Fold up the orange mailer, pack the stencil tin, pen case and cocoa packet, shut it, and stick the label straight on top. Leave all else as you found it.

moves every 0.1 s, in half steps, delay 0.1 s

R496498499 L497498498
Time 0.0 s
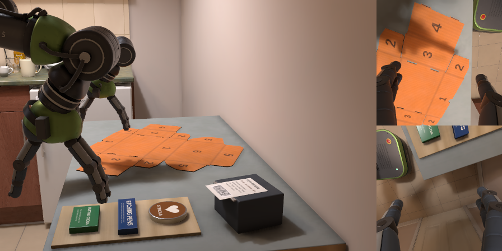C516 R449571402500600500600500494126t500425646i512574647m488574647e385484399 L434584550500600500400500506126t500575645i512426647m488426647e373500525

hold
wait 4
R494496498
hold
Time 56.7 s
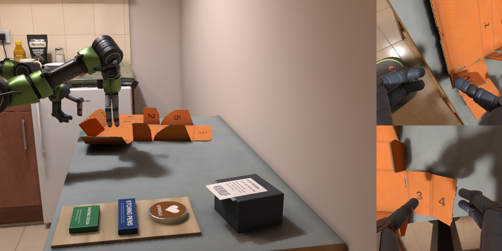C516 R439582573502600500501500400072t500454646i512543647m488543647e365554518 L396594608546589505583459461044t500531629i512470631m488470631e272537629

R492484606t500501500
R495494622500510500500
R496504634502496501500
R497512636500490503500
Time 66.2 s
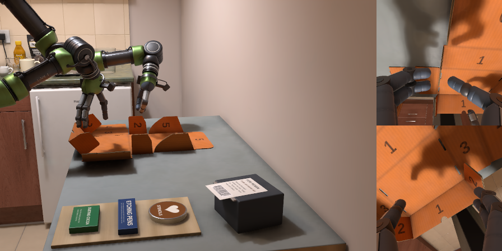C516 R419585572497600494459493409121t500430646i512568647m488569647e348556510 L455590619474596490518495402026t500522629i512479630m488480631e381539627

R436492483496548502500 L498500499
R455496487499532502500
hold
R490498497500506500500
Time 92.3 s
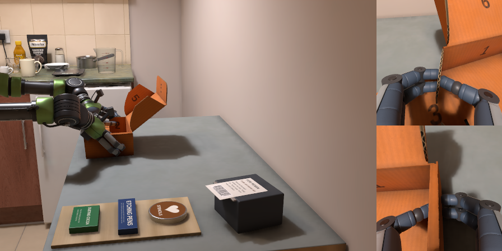C516 R447606556567572521528502404004t500488627i512510629m488509628e333555505 L433602615586550488484505401000t500507629i512493630m488493630e310554611

Rt500512493
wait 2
R500532503t500506497i500495498m500497499
R500516503505502489500t500499500i500499500m500499500
R500504503t500498500i500501500m500501500
R500494503502502487500t500498500i500503500m500502500
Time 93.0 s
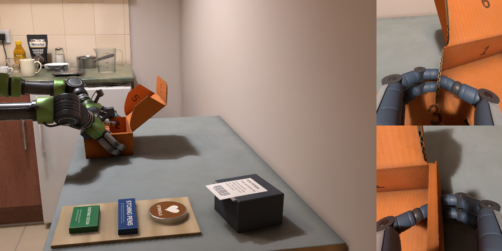C516 R447606556566572521527503404006t500486627i512510629m488510629e333555505 L433602615586550488484505401000t500507629i512493630m488493630e310554611

R500488503501502488500
R500486503499502492500
R500488503499502494500
Rt500501499
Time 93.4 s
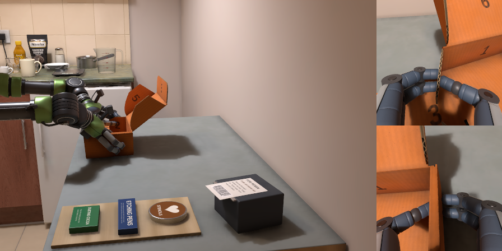C516 R447604556569570520526502404010t500485628i512512629m488512629e331555504 L433602615586550489484505401000t500507629i512493630m488493630e309554611

hold
Rt500502499
hold
Rt500502499
hold
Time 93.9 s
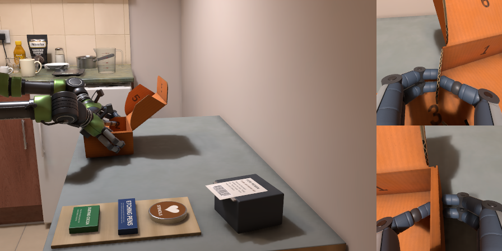C516 R447604557569569520526502404010t500485627i512512629m488512629e331554504 L433602615586550489484505401000t500507629i512493630m488493630e309554611

hold
Rt500502499
R500502500
hold
Rm500500499
hold
Rt500502498
hold
R499502502498502499500t500498502i500497501m500498502
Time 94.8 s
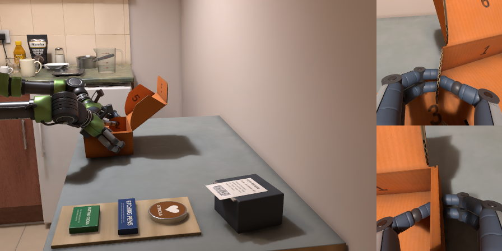C516 R447604557569569520526502404009t500486627i512512629m488512628e331554504 L433602615586550489484505401000t500507628i512493630m488493630e309554611

R499502502498502496500t500497503m500498503
R499504502i500497501
R500506500t500501500i500500499m500501500
R500512500500502497500t500505497i500498498m500499498
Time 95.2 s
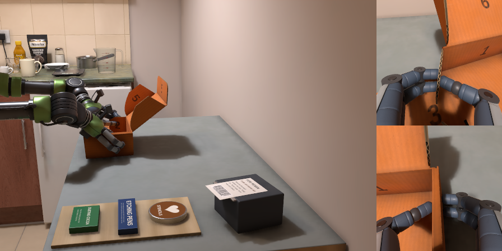C516 R447604556570569519526501403011t500483629i512511631m488511631e331554504 L433602615586550489484505401000t500507629i512493630m488493630e309554611

R500516500t500509495i500496497m500496497
R499522502i500495497m500495497
R499528502t500506497i500494498m500495498
R499534502i500494498m500495498
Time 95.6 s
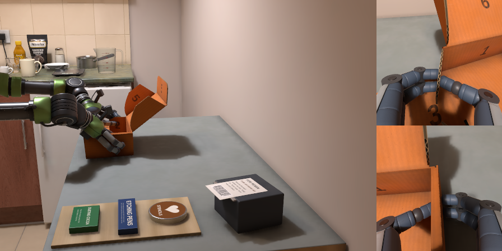C516 R447605556570569519525501403005t500488627i512510629m488510629e331554504 L433602615586550489484505401000t500507629i512493630m488493630e310554611

R499536502
R499538502t500505498
R499538502
hold
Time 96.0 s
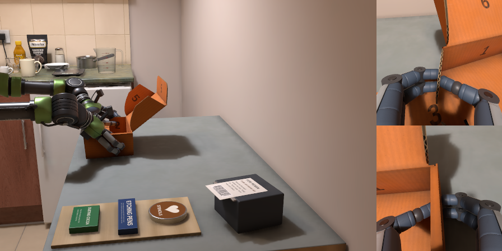C516 R447606556569570518524500403005t500488627i512510629m488510629e332555504 L433602615586550489484505401000t500507629i512493630m488493630e310554611

hold
hold
hold
R500528503 L502512487t500495498i500506497m500509494
R500522503 L506512475t500499500i500501500m500501500
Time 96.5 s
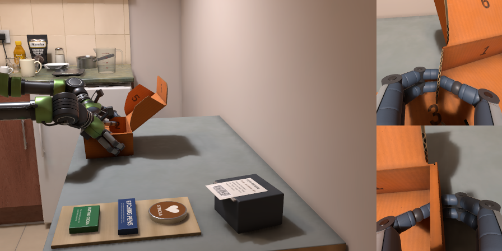C516 R447606556568571517524500403005t500488627i512510629m488510629e332555504 L433602615586550489484505401000t500507629i512493630m488493630e310554611

R500514503502500494500 L510512465t500502500i500499500m500499500
R500510503501500498500t500504498i500496498m500496499 L513510465t500501500
R502506501t500501499i500498499m500499499 L512506474t500501500i500500499m500498500
R500502503t500499500i500501500m500501500 L506500485499498502500i500503499
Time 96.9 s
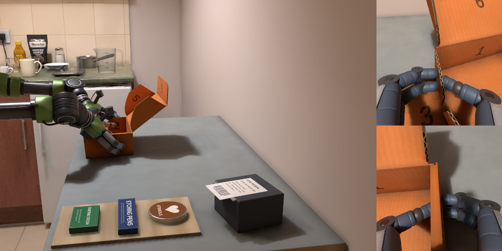C516 R447606556567572517525500403005t500488627i512510629m488510629e332555504 L434602611585551488484504401003t500510630i512488631m488493630e309554612

R500498503500500500500t500498500i500502500m500502500 L500490493495484511500t500508499i500495499m500490500
R499494504498498506500t500499500i500500499m500500499 L497480498491466523500t500511499i500493499m500490500
R498494506491500526500t500498500i500501500m500501500 L492470501488454531500t500512498i500492499m500491500
R494496505483502544500t500496500i500504500m500503500 L486464505486450537500t500504500i500497500m500496500
